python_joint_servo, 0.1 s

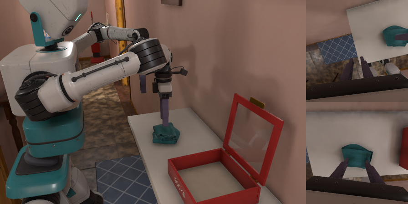R joints 109 6 -111 83 -69 78 -100, 458 -3 79, -1 -5 -100, -16 -99 5, 66. L joints 110 53 -101 111 -77 91 -128, 419 236 133, 0 0 -100, -8 -100 0, 28. Torso joints 351. Base. Camera 205 -922 566, 20 90 -39, 97 -23 -4
right.servo_j([1.899, 0.113, -1.935, 1.452, -1.202, 1.360, -1.749])
right.gripper.move(0.066)
left.servo_j([1.925, 0.927, -1.758, 1.942, -1.339, 1.588, -2.230])
left.gripper.move(0.028)
torso.move(0.351)
base.move(0.000, 0.000, 0.000)

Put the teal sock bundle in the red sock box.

right.servo_j([1.851, 0.112, -1.969, 1.468, -1.245, 1.305, -1.704])
